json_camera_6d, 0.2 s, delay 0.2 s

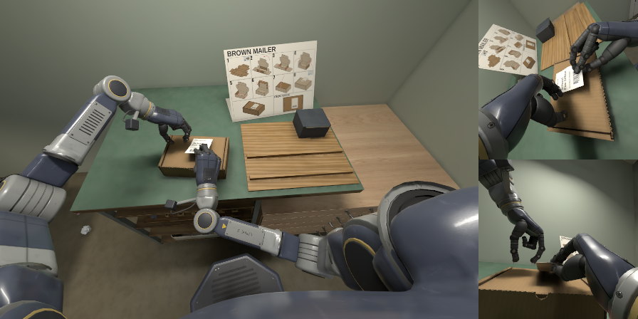R -142 -27 615, -36 -50 79, 30 -86 -41, 0, tips 15 38 124, 23 48 125, 6 53 124, -9 41 61, -21 40 55. L -222 -72 647, -1 61 80, -93 29 -23, 32, tips 15 -24 125, 24 -70 125, 6 -70 126, -10 -40 66, -21 -39 59. Base. Head -14 54. Camera 1419, 0 -58 -81
{"right": {"position": [-0.142, -0.027, 0.615], "rotation": [-0.884, -0.092, -0.458, 0.300, -0.863, -0.406], "gripper": 0.000, "thumb": [0.015, 0.038, 0.124], "index": [0.023, 0.048, 0.125], "middle": [0.006, 0.053, 0.124], "ring": [-0.009, 0.041, 0.061], "little": [-0.021, 0.040, 0.055]}, "left": {"position": [-0.222, -0.072, 0.647], "rotation": [0.372, 0.740, -0.560, -0.928, 0.290, -0.233], "gripper": 0.032, "thumb": [0.015, -0.024, 0.125], "index": [0.024, -0.070, 0.125], "middle": [0.006, -0.070, 0.126], "ring": [-0.010, -0.040, 0.066], "little": [-0.021, -0.039, 0.059]}, "base": [0.000, 0.000, 0.000], "head": [-0.251, 0.950]}

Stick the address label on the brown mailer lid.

{"right": {"position": [-0.142, -0.019, 0.621], "rotation": [-0.885, -0.092, -0.457, 0.299, -0.864, -0.406], "gripper": 0.000, "thumb": [0.015, 0.041, 0.123], "index": [0.023, 0.049, 0.125], "middle": [0.006, 0.053, 0.124], "ring": [-0.010, 0.041, 0.061], "little": [-0.021, 0.041, 0.055]}, "left": {"position": [-0.223, -0.072, 0.647], "rotation": [0.372, 0.740, -0.560, -0.928, 0.290, -0.232], "gripper": 0.031, "thumb": [0.015, -0.023, 0.124], "index": [0.024, -0.070, 0.125], "middle": [0.006, -0.070, 0.126], "ring": [-0.010, -0.040, 0.066], "little": [-0.021, -0.039, 0.059]}, "base": [0.000, 0.000, 0.000], "head": [-0.248, 0.949]}
